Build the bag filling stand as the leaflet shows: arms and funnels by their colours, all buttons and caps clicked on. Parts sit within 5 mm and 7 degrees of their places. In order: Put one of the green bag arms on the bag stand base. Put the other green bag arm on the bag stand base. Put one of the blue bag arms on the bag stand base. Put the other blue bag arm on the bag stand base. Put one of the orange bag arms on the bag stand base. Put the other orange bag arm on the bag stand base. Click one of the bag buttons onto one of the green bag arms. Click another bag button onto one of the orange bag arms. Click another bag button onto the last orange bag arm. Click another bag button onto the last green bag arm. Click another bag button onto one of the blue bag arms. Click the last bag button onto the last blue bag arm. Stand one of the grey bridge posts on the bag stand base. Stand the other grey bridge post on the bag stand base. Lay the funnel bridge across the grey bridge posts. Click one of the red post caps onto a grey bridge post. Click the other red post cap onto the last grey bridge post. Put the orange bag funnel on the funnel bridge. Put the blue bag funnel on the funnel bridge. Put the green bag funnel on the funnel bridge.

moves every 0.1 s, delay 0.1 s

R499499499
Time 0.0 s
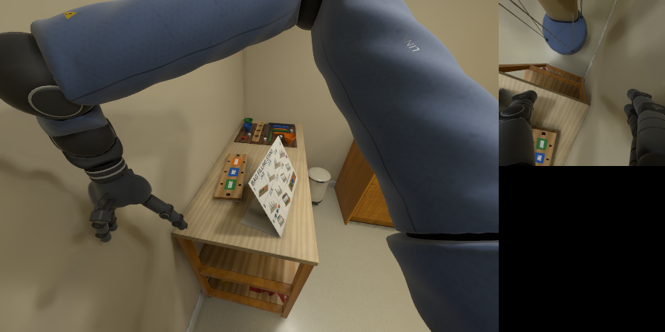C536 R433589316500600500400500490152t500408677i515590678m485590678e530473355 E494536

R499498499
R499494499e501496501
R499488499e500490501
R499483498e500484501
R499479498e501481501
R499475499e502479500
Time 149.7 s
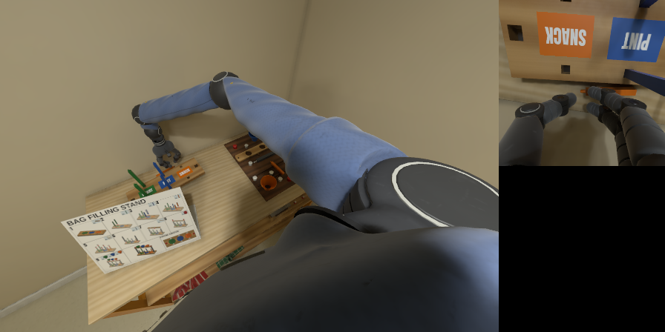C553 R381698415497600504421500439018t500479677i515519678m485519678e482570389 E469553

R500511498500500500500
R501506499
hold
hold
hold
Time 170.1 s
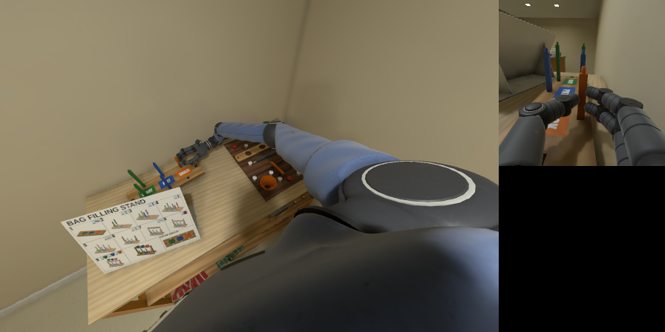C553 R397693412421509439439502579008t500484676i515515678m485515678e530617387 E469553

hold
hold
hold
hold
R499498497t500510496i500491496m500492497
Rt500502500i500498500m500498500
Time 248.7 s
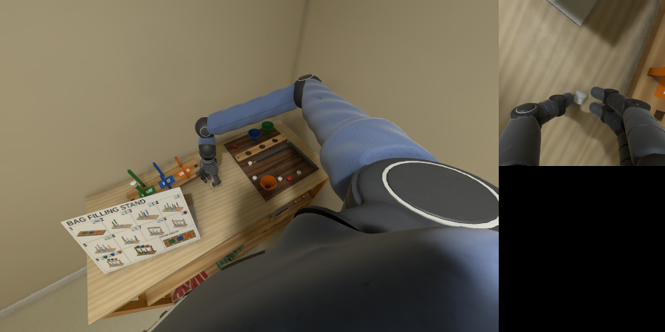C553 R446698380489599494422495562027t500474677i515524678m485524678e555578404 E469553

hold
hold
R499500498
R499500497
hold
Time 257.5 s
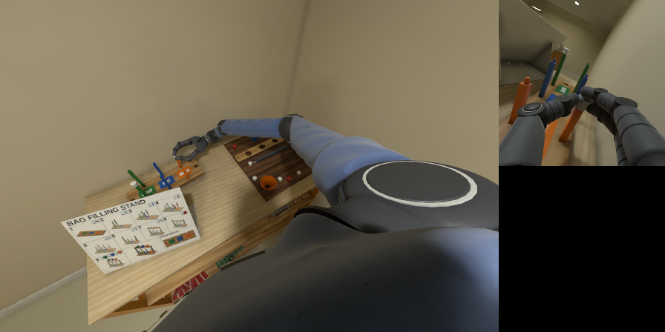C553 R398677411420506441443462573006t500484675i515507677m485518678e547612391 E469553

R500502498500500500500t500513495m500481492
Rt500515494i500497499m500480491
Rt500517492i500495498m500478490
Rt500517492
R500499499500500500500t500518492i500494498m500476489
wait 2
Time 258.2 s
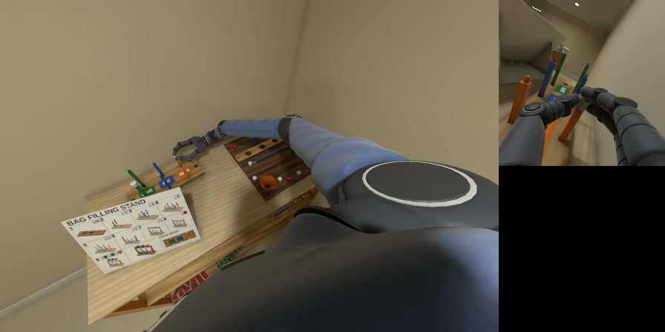C553 R397678411420505440443462573005t500485675i515506677m485518678e546612391 E469553

hold
R500498498
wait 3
Rt500515493i500496499m500480491
R499500498t500507498i500498500m500491497
R499501498t500499500i500501500m500501500
R500501497500500499500t500498500i500502500m500502500
R500501498t500497500i500503500m500503500
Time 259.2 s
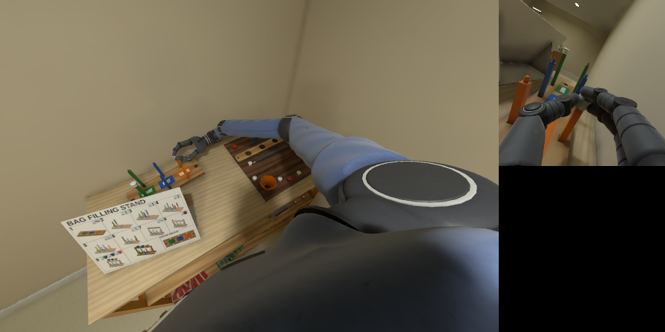C553 R397678411420505440443462573008t500483676i515507677m485520678e546612391 E469553

Rt500496500i500504500m500503500
Rt500493500i500515500m500506499
Ri500517500m500506499
Ri500517500
Rt500498501m500502500
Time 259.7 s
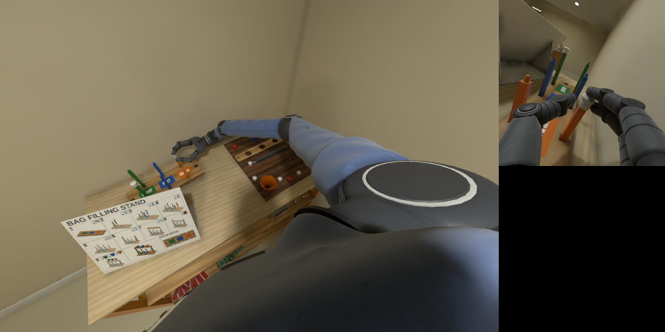C553 R397678411420506440443462573024t500477676i515520677m485527678e546612391 E469553

Ri500501500m500497500
Ri500496500m500495500
Rm500496500
Ri500497501
R500498498
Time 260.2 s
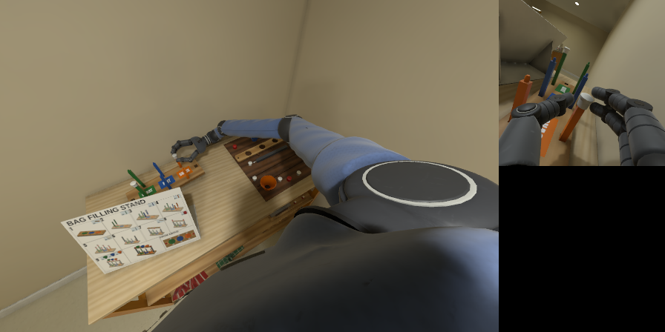C553 R397678411420506440443462573028t500475677i515525677m485525678e546612391 E469553

hold
hold
hold
hold
R510495505
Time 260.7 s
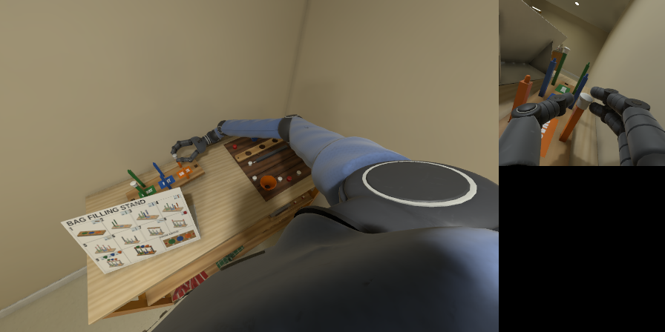C553 R398678411420506440443462573027t500475677i515524678m485524678e547612391 E469553

R524491511501500501500t500498500i500501500m500501501
R543492510505500500500
R557496503509499498500m500501500
R566498498516498497500
R567499494521497496500
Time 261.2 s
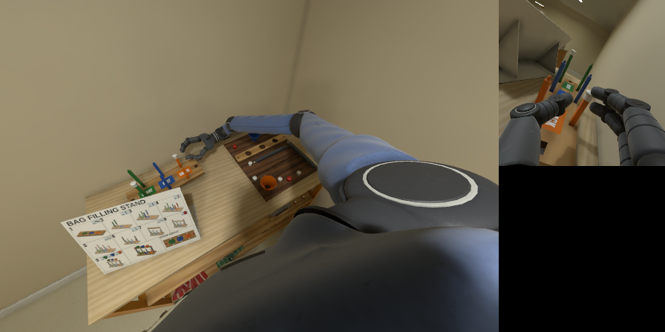C553 R414676414420511441443458570030t500473677i515525678m485525679e562607393 E469553

R568499494524495495500e555448509
R567500493524494494500e549446507
R566500493524493494500e545448503
R567500493524492494500e543451499
R567500492523490493500
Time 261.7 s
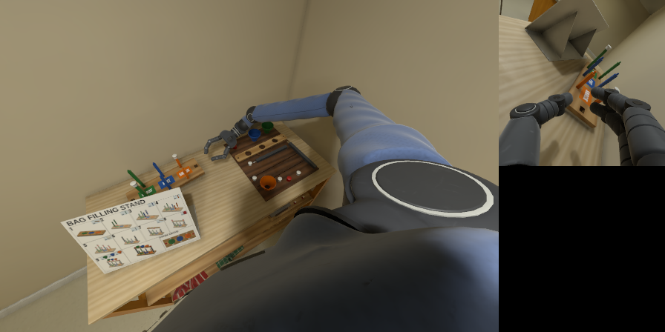C553 R453677412427544447433438540030t500473677i515525678m485526678e598577394 E469553

R567500492523489493500
R567500492523488492500
R567501492522488491500
R567501491521487491500e532470487
R567501491520486491500e532474484
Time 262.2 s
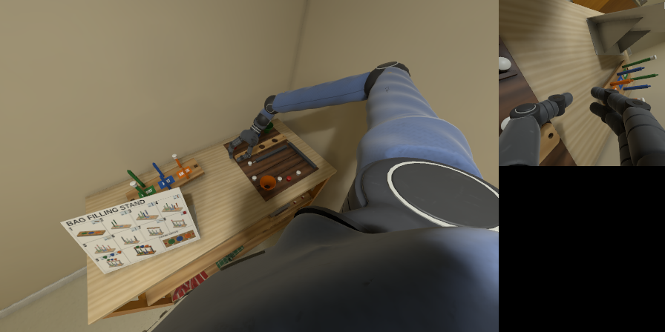C553 R485678409442569458422437505030t500473677i515525678m485526678e615561389 E469553

R566501492520485490500e531479482
R566502492519485489500e530482480
R566502492518484489500
R566503491517483488500
R566504491516483487500
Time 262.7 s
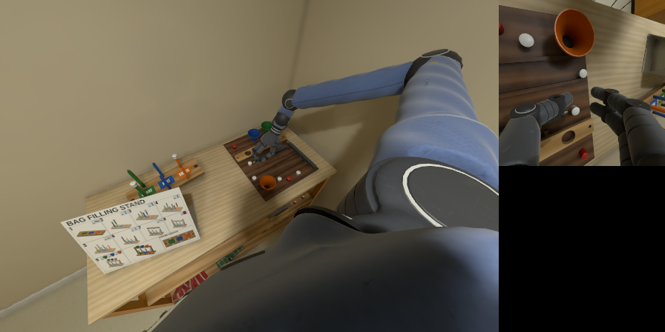C553 R521680405464590474417456464030t500473677i515525678m485526678e634550377 E469553

R565504492515484486500
R565504492515483486500
R566505491514483486500
R564507492511486487500
R560510492507489489500
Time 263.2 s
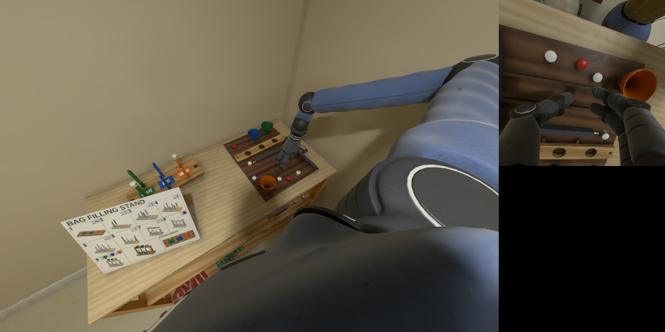C553 R560684401493600495429491430030t500473677i515525678m485526678e653549359 E469553

R545515494504494493500
R528519496
R512517498501499499500
R503512499
R500506499
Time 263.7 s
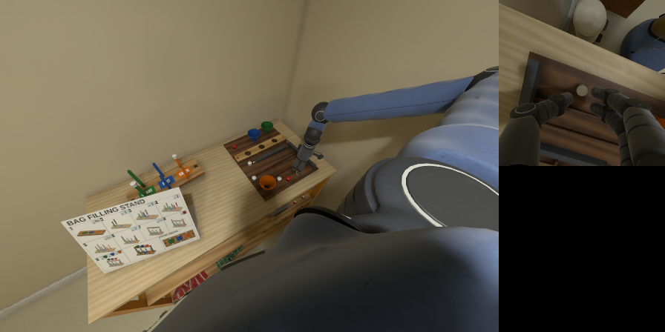C553 R576692400500600500434500425030t500473677i515525678m485526678e657550354 E469553

R499502499
R500500498
R500499498
hold
hold
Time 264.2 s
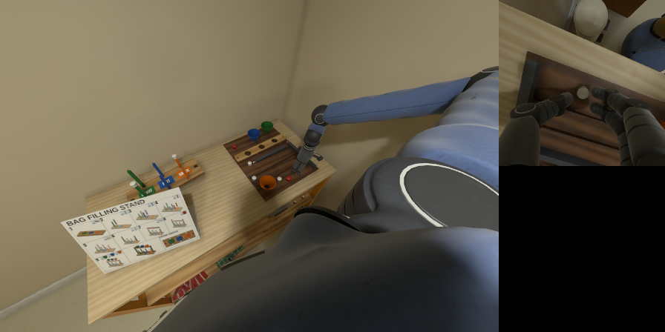C553 R577694400501600500434501425030t500473677i515525678m485526678e656551355 E469553

hold
R499498499
hold
R499498499
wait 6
R500507499
R501517499
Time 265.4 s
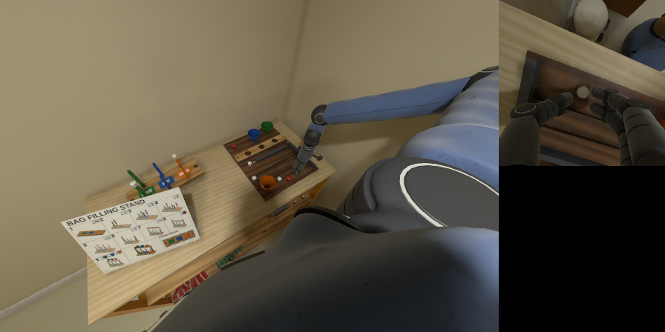C553 R576694400501600500434501425030t500473677i515525678m485526678e656551355 E469553

R501521499
R500518499
R499509498
R500502498
hold
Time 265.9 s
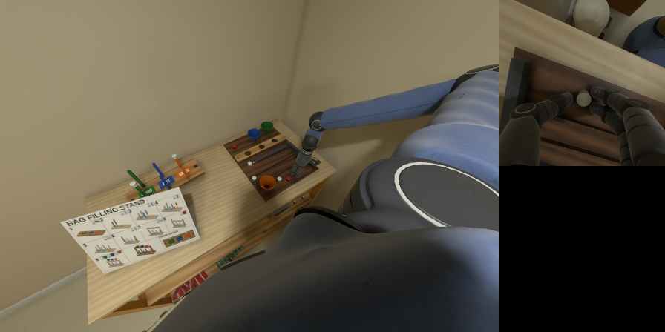C553 R577703400501600500434501424030t500473677i515525678m485526678e653552358 E469553

Rt500505500i500495500m500496500
Rt500506500i500494500m500495500
Rt500506500i500494500m500495500
Rt500506500i500494500m500495500
Rt500506500i500494500m500495500
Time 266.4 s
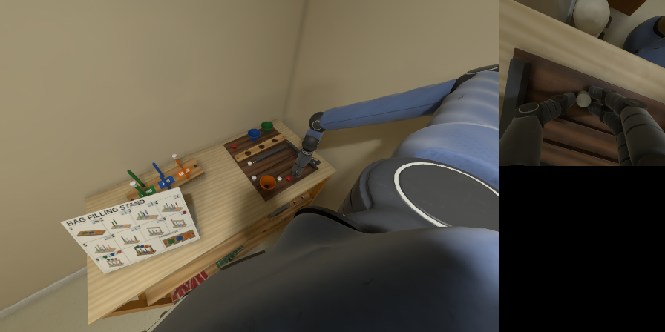C553 R577703400501600500434501425020t500478677i515520679m485521678e653552358 E469553

Rt500501499i500499499m500495500
Rt500509496i500492497m500494498
Rt500518492i500486494m500487495
Rt500520491i500485494m500487494
Rt500517493i500487495m500488495
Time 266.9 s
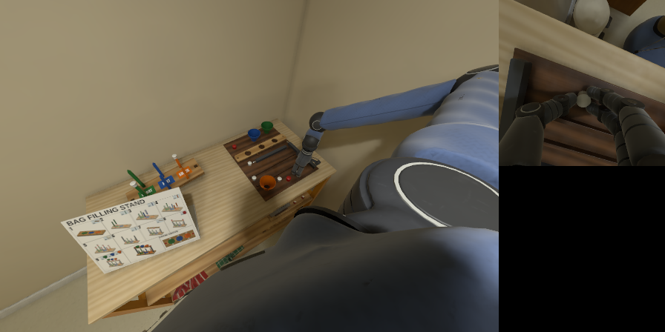C553 R577703400501600500434501425014t500481676i515517678m485518678e653552358 E469553

hold
hold
R498486498
R492474498
R472471496500497500500t500517493i500486495m500486495
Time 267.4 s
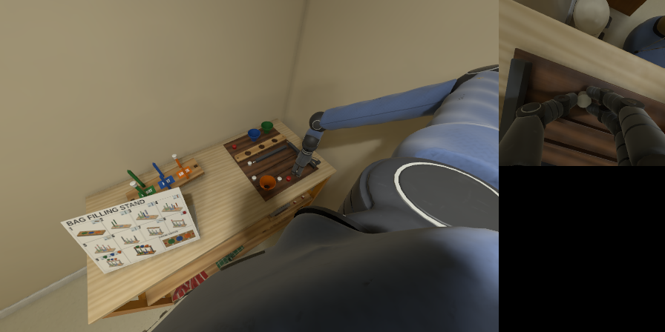C553 R577701400501600500434501425013t500482676i515517678m485519678e654552357 E469553

R451474495500493500500t500519492i500485494m500484494e476497527
R438478495500489499500t500521490i500483493m500483493e464496539
R435480496500486499500t500522489i500482492m500482492e458498541
R435482493499483499500t500522490e455498541
R436482493499482500500e454498538
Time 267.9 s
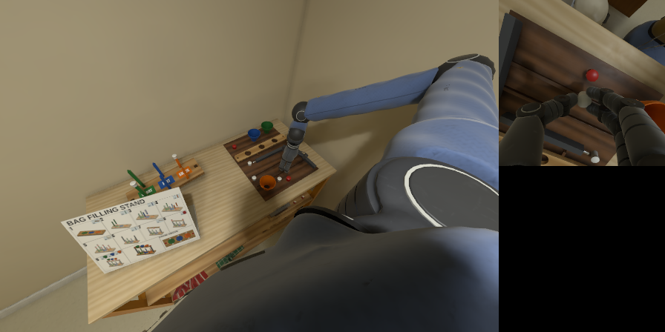C553 R552688399501600501446501416012t500482676i515516678m485518678e641550371 E469553

R435482493499483500500t500520491i500484493m500484493e451495538
R435483493500483500500t500515494i500488495m500487495e447496536
R435483494500483500500e445496533
R435483493499482500500e443493531
R435484493499482500500
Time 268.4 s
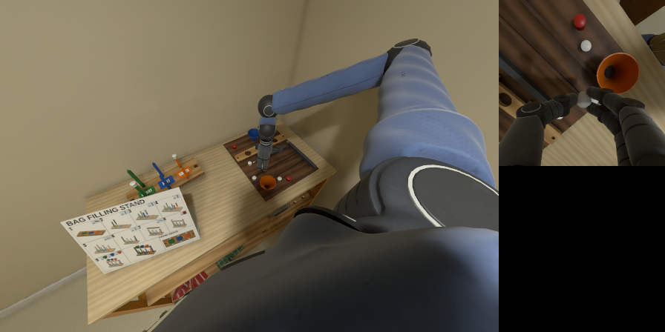C553 R518680396501600500476501403013t500482676i515517678m485518678e613548391 E469553

R435484494500483501500
R434484494500483501500
R435484494500483500500e436491518
R434484494500483500500e435490515
R434485494500483501500e437492510
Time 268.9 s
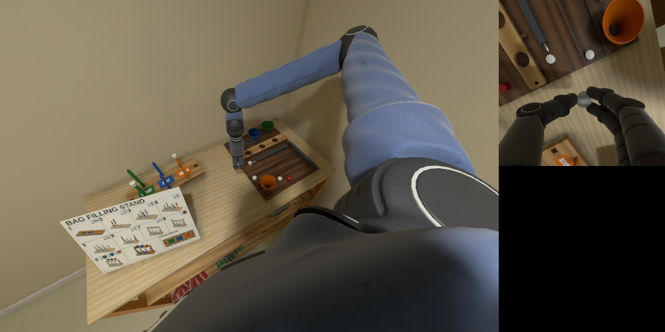C553 R480671393501600500511500401013t500482676i515517678m485518678e572542406 E469553

R435487493500483501500
R436485493500483501500
R435484494500482501500
R435487494500482500500e436492499
R434488493501483500500e434490495
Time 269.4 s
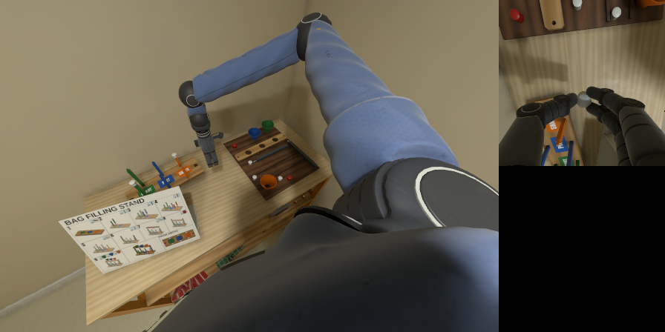C553 R445662391501600499543499410013t500482676i515517678m485518678e538536408 E469553

R433489493501484501500t500516493i500487495m500486494
R437493493500487501500t500519492i500485494m500484493
R442494495500491501500t500521491i500483494m500482493
R458505496501495501500t500520491m500483493
R476515497501498501500t500521491i500483493
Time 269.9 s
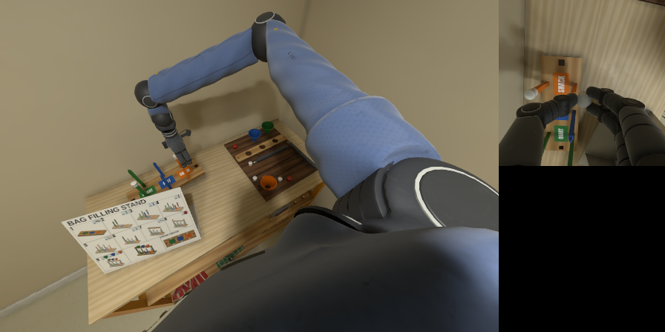C553 R415661389501600499562498422013t500482676i515516678m485518677e513537404 E469553

R491516498t500522490m500482492
R498512498
R501507498t500517493i500486494m500485494
R500503498t500515494i500488495m500487495
hold
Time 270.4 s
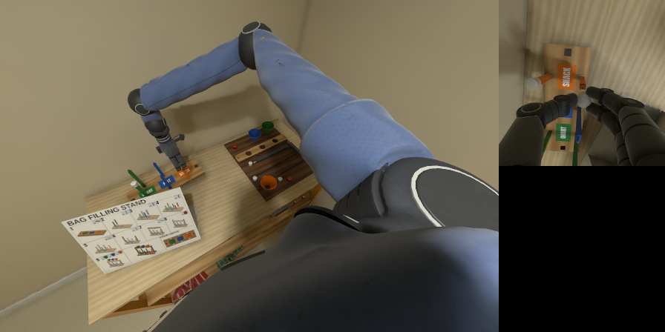C553 R408668388501600500564499423013t500482676i515516678m485518677e507541402 E469553

hold
hold
R500499499
hold
hold
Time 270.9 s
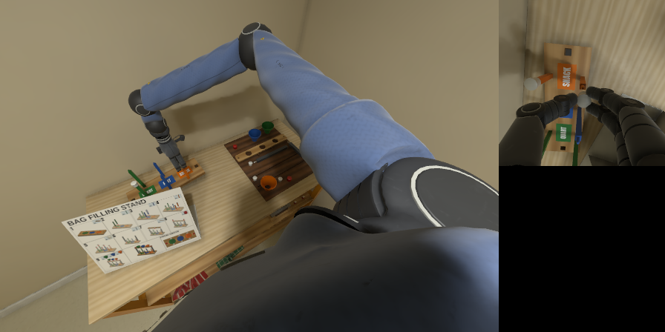C553 R408668388501600500564500423013t500482676i515516678m485518677e507542402 E469553

hold
R500499498
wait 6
R501499499
R502500501
R503501502
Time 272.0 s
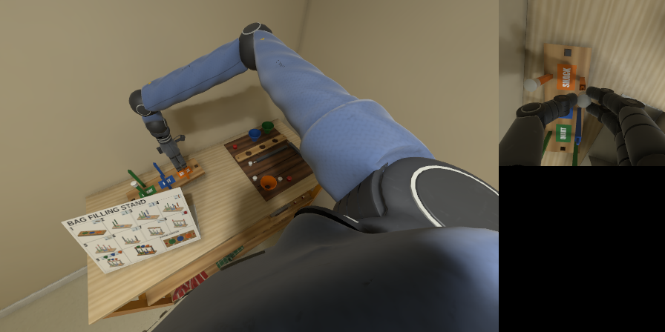C553 R409668389501600500564500423013t500482676i515516678m485518677e507542402 E469553

R503502503499500500500
R503502503
R502501502
R502501500
R501503499
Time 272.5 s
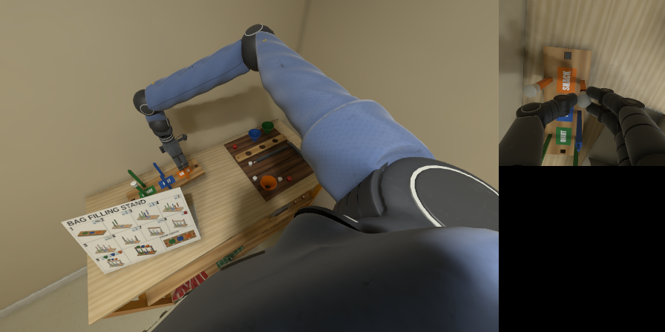C553 R410670391501600499564499423013t500482676i515516678m485518677e509543403 E469553

R500504499
R500504499e498502500
R500504499
R500504498
R500505498
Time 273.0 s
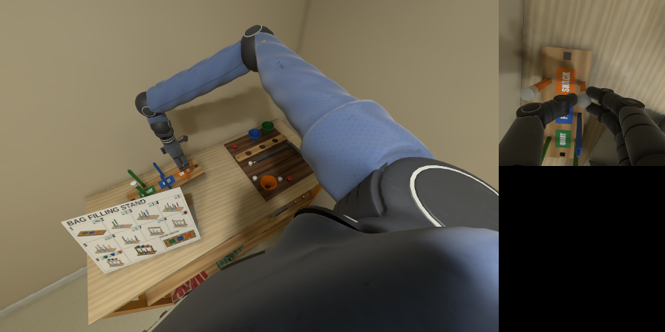C553 R410672391501600499564499423013t500482676i515516678m485518677e508543403 E469553

R500505498
R500504499
R499502499
hold
Rt500518493i500486495m500485494
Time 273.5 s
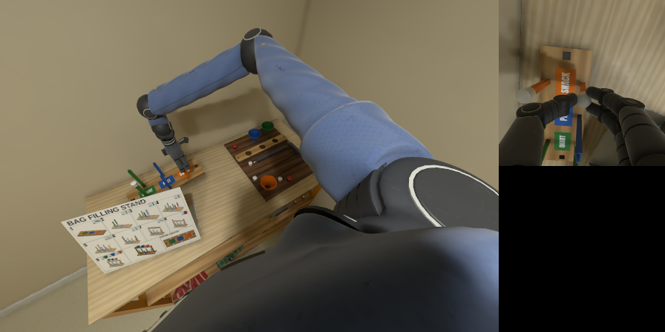C553 R410675391501600499564499423013t500482676i515516678m485518677e508545403 E469553

Rt500520491i500484493m500483493
Rt500517493i500486495m500486495
R500499499t500506497i500495498m500495498
R500498498t500499500i500501500m500501500
Rt500498500i500502500m500502500
Rt500497500i500503500m500503500
Rt500497500i500503500m500503500
hold
R500497499t500497500i500505500m500503500
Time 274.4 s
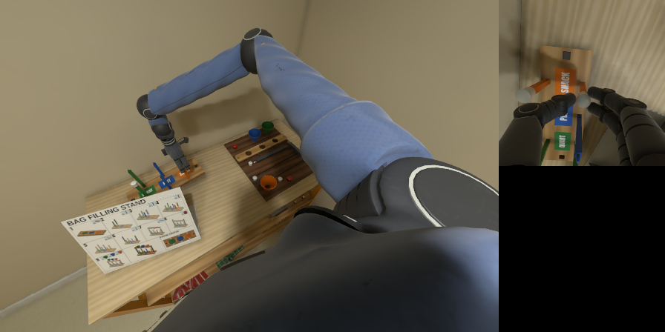C553 R410675391501600499564499423020t500478676i515520678m485521677e508545402 E469553

R501488499t500497500i500505500
R505479501t500497500
R524481507500503500500m500501500
R546492513500508500500
R559501517500514500500t500499500
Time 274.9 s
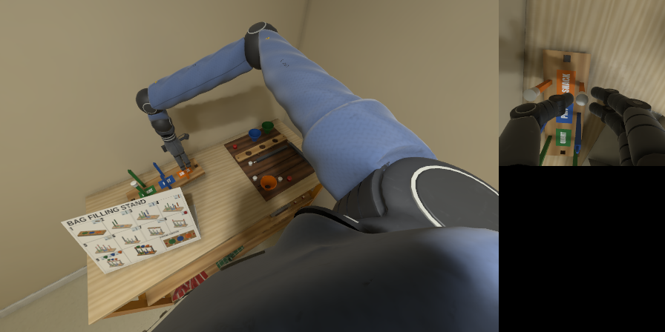C553 R415669392501600499562499422028t500474676i515525678m485524678e514541404 E469553

R562505518500520500500
R561508518500523499500e557506506
R561510517500524499500e558505504
R559510517500524499500e557507501
R561511517500525499500e559509498
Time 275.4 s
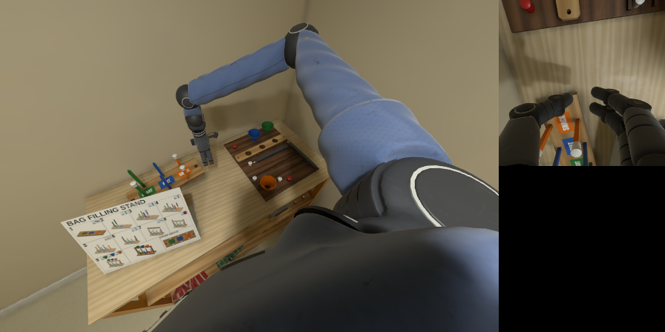C553 R446672402500600500531500405029t500473676i515525678m485525678e545543408 E469553

R561511518500524500500
R561513518500524500500
R561513518501524499500
R560514518501524499500e553509488
R557516516500519500500e548508487
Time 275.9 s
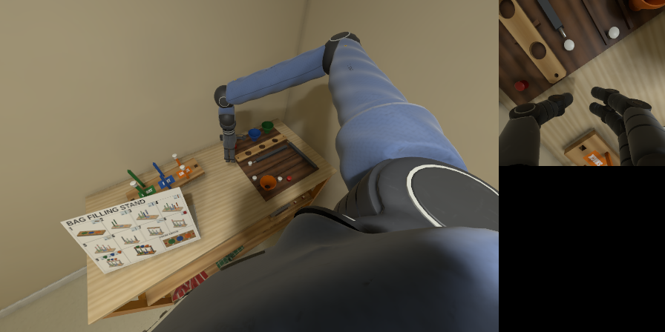C553 R479679412500600500486500401029t500473676i515525678m485525678e577548405 E469553

R552518515500514500500e545509486
R537521510501508500500e529510490
R521522506
R507518502
R501512500
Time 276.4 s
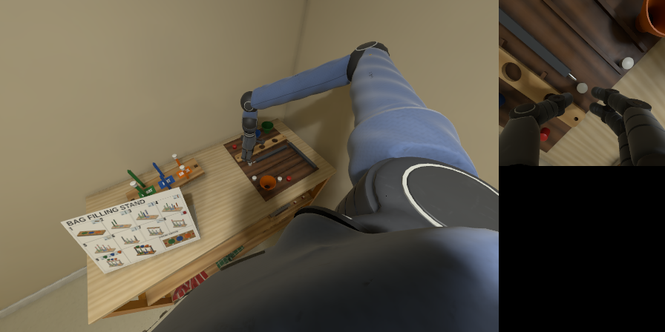C553 R502690419500600500464500407029t500473676i515525678m485525678e595553399 E469553

R500506498
R500502498500500500500
hold
hold
hold
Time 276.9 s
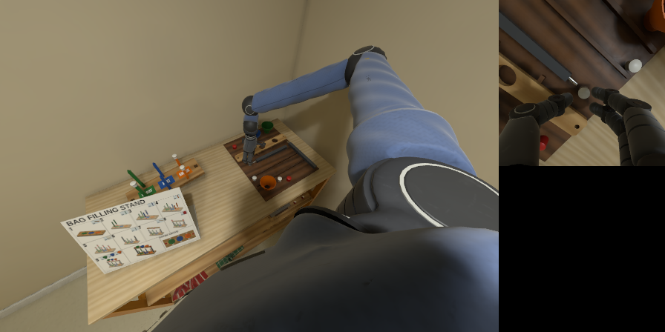C553 R503694419500600500464500407029t500473676i515525678m485525678e595555399 E469553

R499499499
hold
R498499498
hold
hold
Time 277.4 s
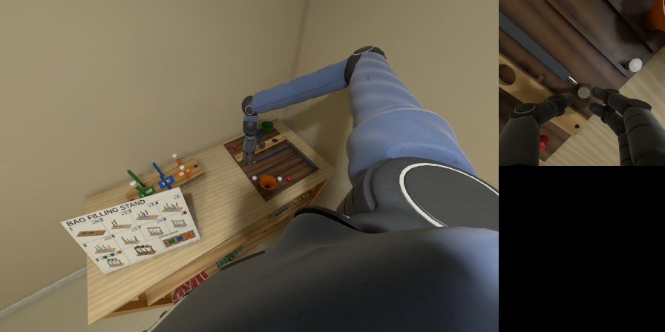C553 R503694419500600500464500407029t500473676i515525678m485525678e595555399 E469553

R500498499
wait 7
R500498498
hold
hold
hold
R500507498
R501515498500500499500
R501519497
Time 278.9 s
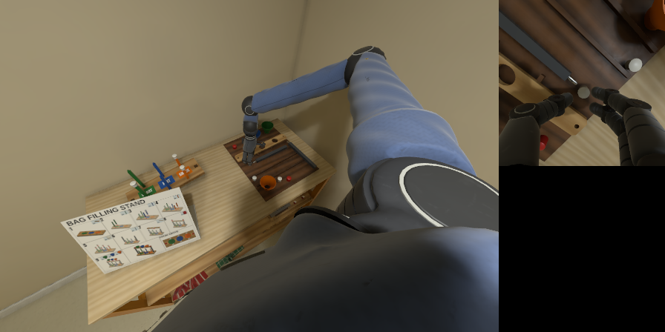C553 R503697419500600500464500407029t500473676i515525678m485525678e594557400 E469553

R500516498
R500509498501501500500
hold
hold
Rt500504500i500496500m500497500
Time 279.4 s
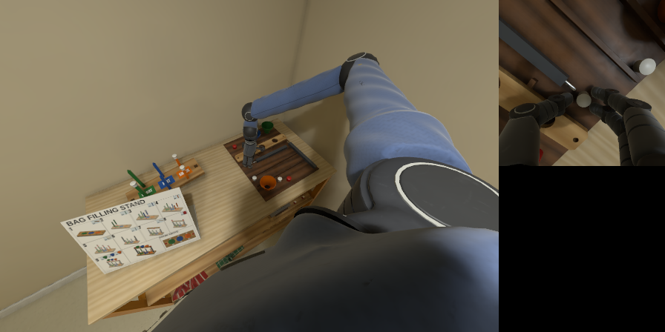C553 R503703419501600500464501407029t500473676i515525678m485525678e592560399 E469553

Ri500495500m500496500
Rt500504500i500495500
Rt500504500i500495500m500496500
Rt500504500i500495500m500496500
Rt500504500i500495500
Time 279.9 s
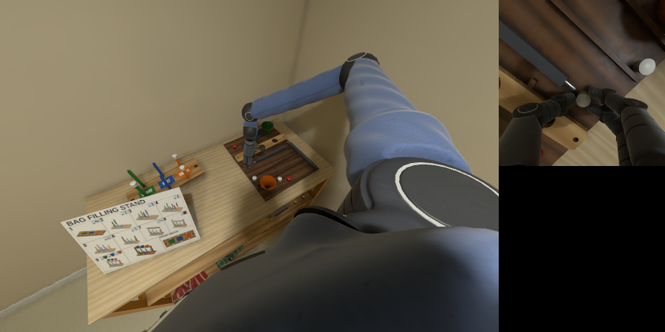C553 R503703419501600501464501407020t500478676i515520678m485521678e592560400 E469553

Rt500501500i500499500m500501500
Rt500509497i500494497m500494498
Rt500517492i500487494m500487495
Rt500517492i500486494m500486495
Rt500515494i500488496
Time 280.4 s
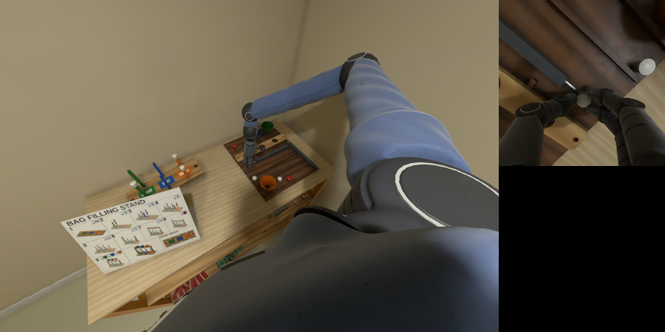C553 R503703419501600501464501407014t500482676i515516677m485519678e593560400 E469553

hold
hold
R499485499
R497471498500499500500e505484500
R490455496500497500500t500516494m500486495
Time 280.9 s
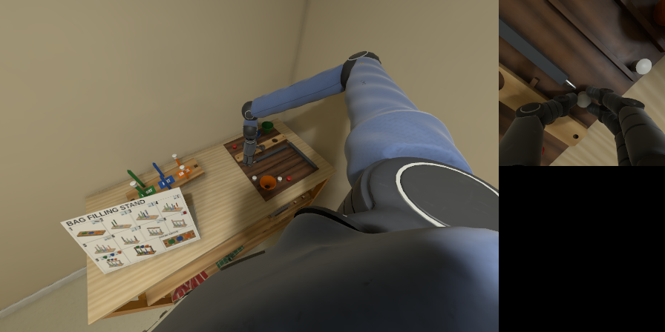C553 R503699419500600501464501407013t500482676i515516678m485519678e593559399 E469553

R482445493500494500500t500517493i500487495m500485494
R476439492500491499500t500518492i500486494m500484494
R473437491500488499500t500520491i500484494m500482493e487471505
R471438490499486499500t500521490i500483493m500481492
R471439490499485499500e481470505
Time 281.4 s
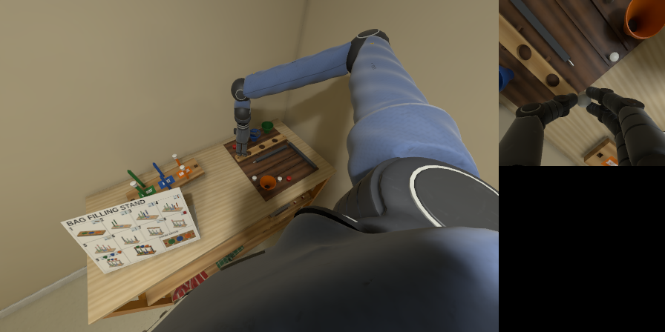C553 R492670416500600501478501402013t500482676i515516677m485519677e591545401 E469553

R468441489499485499500e478469505
R463443487500485499500
R456449486500485499500
R450456484499485500500
R445464482499485500500e450478506
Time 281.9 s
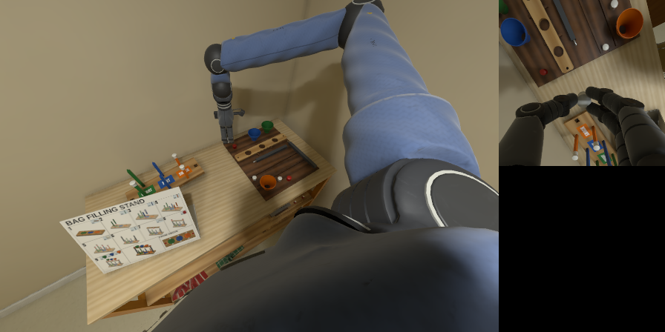C553 R472640410500600501506501400013t500482675i515515677m485519677e578528404 E469553

R443470481500485499500e445477505
R440476480500486500500e439463499
R440483480500486500500e436456493
R439487480500486500500e437469492
R438491480500486500500e439488493
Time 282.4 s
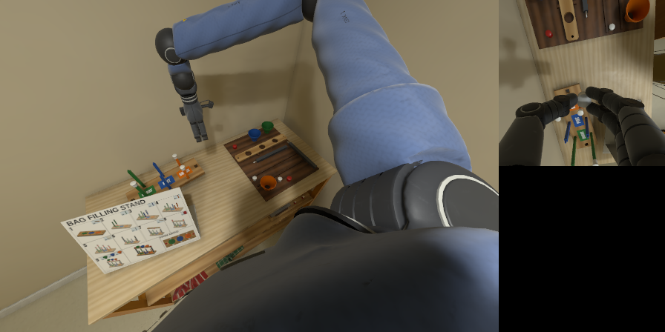C553 R442628401501600501533500405012t500482675i515515677m485519677e547511404 E469553

R437496480500485501500e440500493
R437498480500485501500e440501490
R436500479500485501500e438502487
R435501479500486501500e438503484
R435501478500486501500
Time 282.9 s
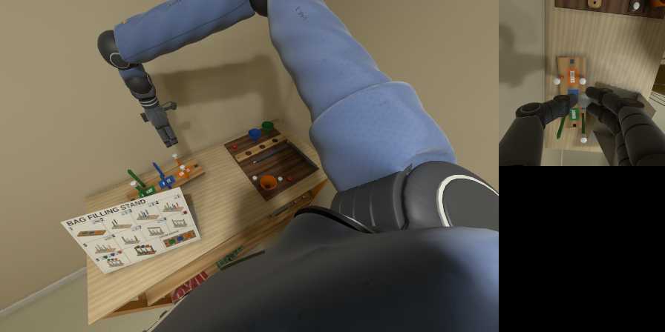C553 R408627391501600500557499418012t500482675i515515677m485519677e513507398 E469553

R436502479501485501500
R437505479501485501500
R437508480501486501500
R438512480500486501500e440513468
R439517481501486501500e442515465
